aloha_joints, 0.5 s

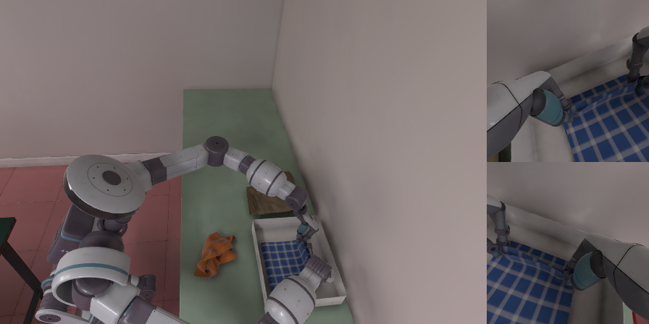R joints 106 32 -71 75 71 -71 48, 905 -97 47, -29 29 -91, 95 0 -30, 0, tips 16 48 153, 26 63 155, 6 66 156. L joints 121 32 -97 74 86 -60 50, 905 91 45, -31 -24 -92, -95 1 31, 0, tips 18 -48 154, 26 -64 155, 5 -64 155. Torso joints 348. Base. Camera 442 -721 1371, 13 72 -69, 99 -12 6
[2.109, 0.551, -1.689, 1.283, 1.496, -1.049, 0.870, 0.00, 0.018, -0.048, 0.154, 0.026, -0.064, 0.155, 0.005, -0.064, 0.155, 1.848, 0.556, -1.242, 1.305, 1.236, -1.243, 0.839, 0.00, 0.016, 0.048, 0.153, 0.026, 0.063, 0.155, 0.006, 0.066, 0.156, 0.348, 0.000, 0.000, 0.000]

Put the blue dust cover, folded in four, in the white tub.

[2.100, 0.542, -1.679, 1.256, 1.500, -1.040, 0.859, 0.00, 0.024, -0.078, 0.143, 0.029, -0.045, 0.147, 0.007, -0.055, 0.151, 1.854, 0.534, -1.243, 1.260, 1.241, -1.247, 0.804, 0.00, 0.024, 0.076, 0.142, 0.029, 0.044, 0.147, 0.006, 0.054, 0.150, 0.348, 0.000, 0.000, 0.000]
